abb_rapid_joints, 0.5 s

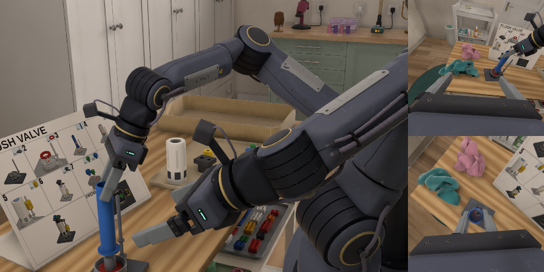R joints -18 59 48 73 114 -62 34, 518 177 220, 34 29 -90, 65 -76 0, 31. L joints 41 -37 -13 137 49 42 90, 296 357 302, 85 -5 -52, -1 -100 8, 110. Torso joints 505. Base. Camera -20 947 670, 36 -87 -35, -92 -38 -1
T_ROB_R: MoveAbsJ [-17.5,59.3,47.7,73.1,114.3,-62.5,33.8], vmax, fine, tool0;
T_ROB_R: g_MoveTo 30.9;
T_ROB_L: MoveAbsJ [41.0,-36.6,-12.6,137.5,49.2,42.2,90.0], vmax, fine, tool0;
T_ROB_L: g_MoveTo 110.0;
Set_torso [504.9];
Set_base [0.0,0.0,0.0];

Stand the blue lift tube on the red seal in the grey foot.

T_ROB_R: MoveAbsJ [-16.3,61.3,45.6,76.2,111.6,-58.1,36.4], vmax, fine, tool0;
T_ROB_R: g_MoveTo 19.8;
Set_base [-0.1,0.0,0.0];
